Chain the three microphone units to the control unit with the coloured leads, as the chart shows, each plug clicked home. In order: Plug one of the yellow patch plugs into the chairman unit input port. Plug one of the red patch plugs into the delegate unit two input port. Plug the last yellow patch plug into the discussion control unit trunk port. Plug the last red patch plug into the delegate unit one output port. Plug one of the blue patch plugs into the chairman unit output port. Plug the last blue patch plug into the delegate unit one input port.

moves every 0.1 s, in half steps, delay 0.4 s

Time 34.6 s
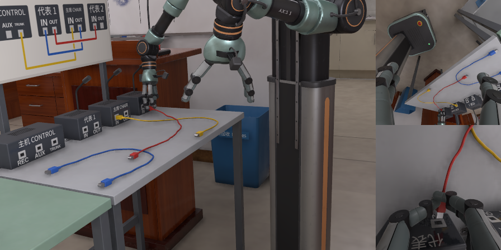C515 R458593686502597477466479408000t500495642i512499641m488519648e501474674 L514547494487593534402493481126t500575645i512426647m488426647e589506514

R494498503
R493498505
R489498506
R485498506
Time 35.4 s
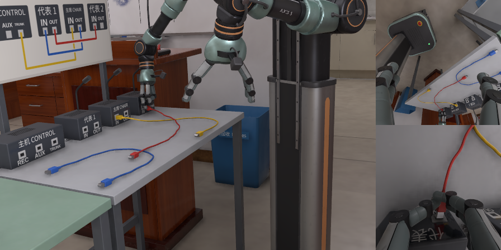C515 R457593687503597476466479408000t500495642i512499641m488519648e498476671 L515547493487593534402493481126t500575645i512426647m488426647e589506514

hold
hold
hold
R502498498
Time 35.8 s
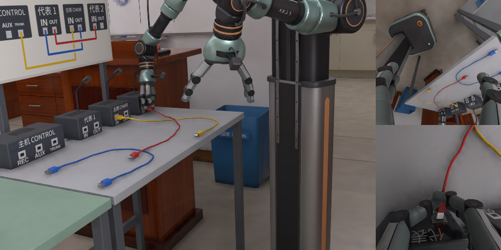C515 R457593687503597476466478408000t500495642i512499641m488519648e498476672 L514547494487593534402493481126t500575645i512426647m488426647e589506514

R506498497
R507498495500500502500
R509498495
R509496495
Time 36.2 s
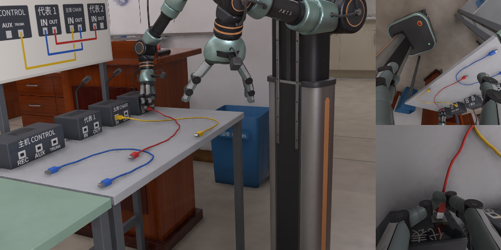C515 R457593687502597476466479408000t500495642i512499641m488519648e499476672 L514547494487593534402493481126t500575645i512426647m488426647e589506514

R510496497
R509498495
R509498495
R510498497
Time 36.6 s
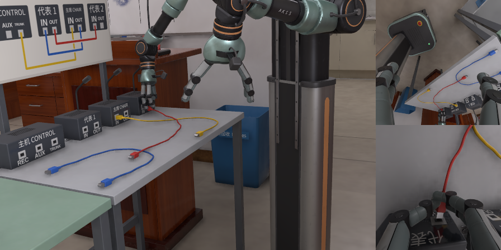C515 R458593686502597476466478408000t500495642i512499641m488519648e500475673 L514547494487593534402493481126t500575645i512426647m488426647e589506514

R508498497
hold
R504498497
hold
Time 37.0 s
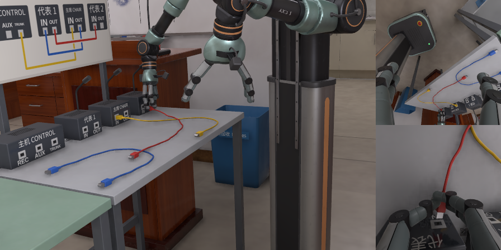C515 R460593685502597477466478408000t500495642i512499641m488519648e502474674 L514547494487593534402493481126t500575645i512426647m488426647e589506514

hold
hold
R498498500
R494496501502500500500
R492496501
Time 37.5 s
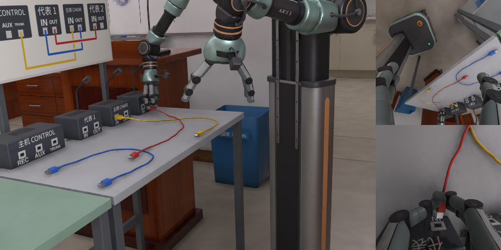C515 R460593685502597476466478408000t500495642i512499641m488519648e502473674 L514547494487593534402493481126t500575645i512426647m488426647e589506514

R492496503
R492498503
R492498503
R494498503
R492498503
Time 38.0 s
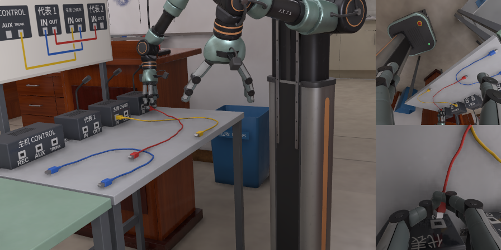C515 R459593686502597477466479408000t500495642i512499641m488519648e501474674 L514547494487593534402493481126t500575645i512426647m488426647e589506514

R493498505
R493498505
R491496505
R487498506
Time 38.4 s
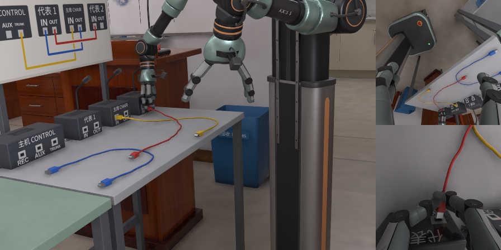C515 R457593687502597477466479408000t500495642i512499641m488519648e499475673 L514547494487593534402493481126t500575645i512426647m488426647e589506514

hold
R500500500500500500500
hold
hold
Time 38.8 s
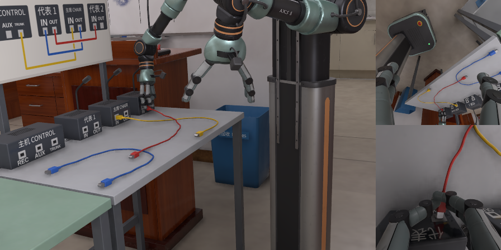C515 R456593687502597477466479408000t500495642i512499641m488519648e498476672 L515547494487593534402493481126t500575645i512426647m488426647e589506514

hold
hold
hold
R502498498502500500500
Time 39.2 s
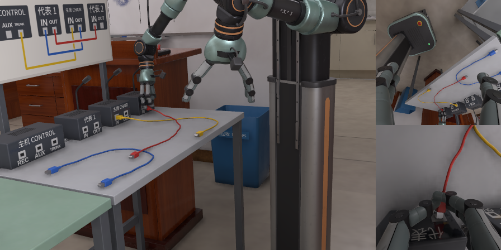C515 R456593687503597476466479408000t500495642i512499641m488519648e498476672 L514547494487593534402493481126t500575645i512426647m488426647e589506514

R506498497
R507498495
R509498495
R511496494
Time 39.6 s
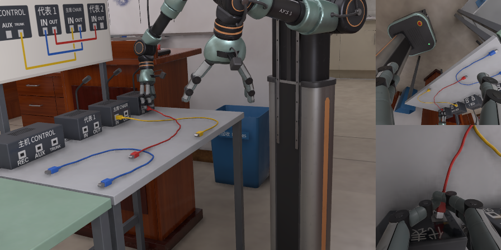C515 R456593687503597476466479408000t500495642i512499641m488519648e498476672 L514547494487593534402493481126t500575645i512426647m488426647e589506514

R511496494
R509498495
R509498495
R510498497
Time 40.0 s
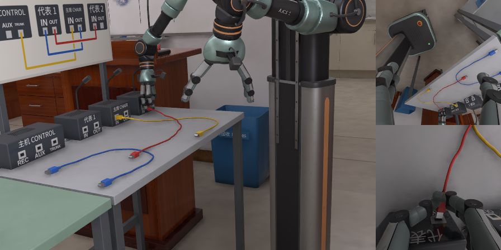C515 R457593686503597477466479408000t500495642i512499641m488518648e499475673 L514547494487593534402493481126t500575645i512426647m488426647e589506514

R507498495
R505498495
hold
hold
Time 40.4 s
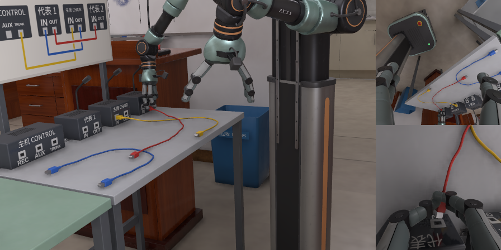C515 R459593685503597477466479408000t500495642i512499641m488518648e501474674 L514547494487593534402493481126t500575645i512426647m488426647e589506514

hold
R509498495510510502500
R517500489521520505500
R522502485525524504500
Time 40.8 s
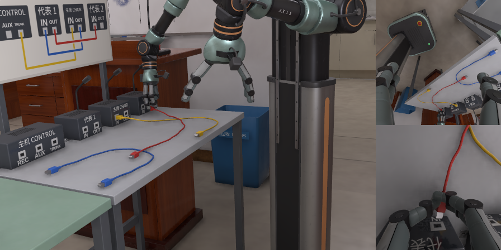C515 R460593685503597477466479408000t500495642i512499641m488518648e502473674 L514547494487593534402493481126t500575645i512426647m488426647e589506514

R524506482527526504500
R520510483523526505500
R512512488517518504500
R505512493510512502500t500514492i500494497m500481493
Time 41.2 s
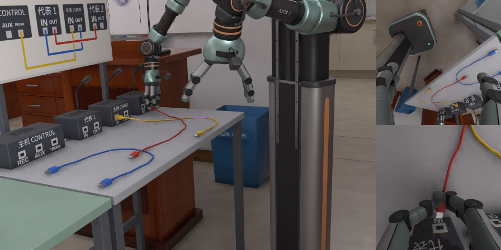C515 R462593684499599489456490411000t500495642i512499641m488518648e506469678 L514547494487593534402493481126t500575645i512426647m488426647e589506514

Rt500502499i500499499m500496499
R502502500502502500500t500499500i500501500m500501500
Rt500498500i500502500m500502500
Rt500497499i500503500m500503499
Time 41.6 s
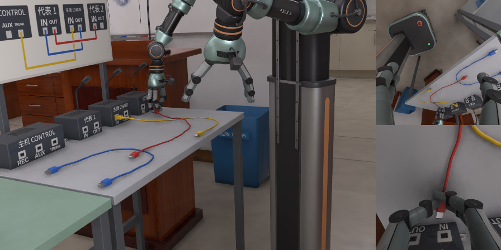C515 R465596681496600502445500417000t500495642i512499641m488519648e510470677 L514547494487593534402493481126t500575645i512426647m488426647e589506514

Rt500493500i500510501m500505499
Rt500487502i500517504m500507499
Rt500487503i500517504m500503499
Ri500513503m500499499
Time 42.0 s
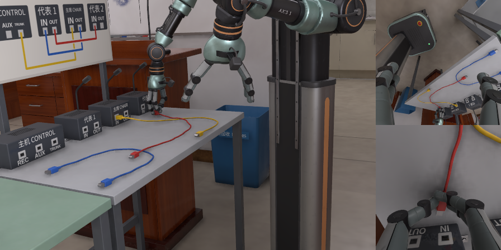C515 R465596682496600503444500417002t500492642i512501641m488522648e510471677 L514547494487593534402493481126t500575645i512426647m488426647e589506514

Rt500495501i500512503m500497499
Rt500497501i500510503m500496500
Ri500510503
Ri500510503m500495499
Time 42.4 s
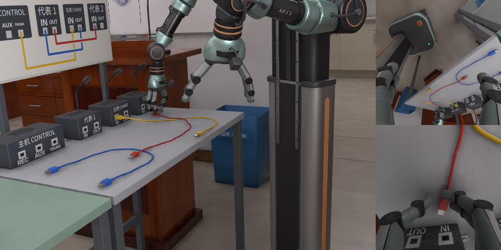C515 R465596682496600503444500417023t500480644i512515644m488527647e510471677 L514547494487593534402493481126t500575645i512426647m488426647e589506514

Ri500510503m500495499
Ri500510503m500494499
Ri500502501m500498500
Ri500496499m500501500
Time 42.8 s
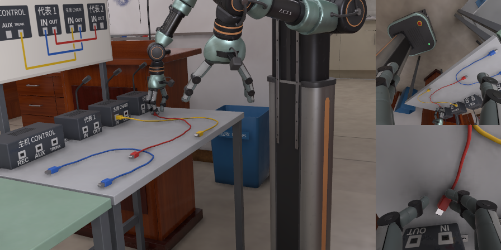C515 R465596682496600503444500417029t500476646i512520645m488526647e510471677 L514547494487593534402493481126t500575645i512426647m488426647e589506514

Ri500494498
hold
hold
Ri500499500
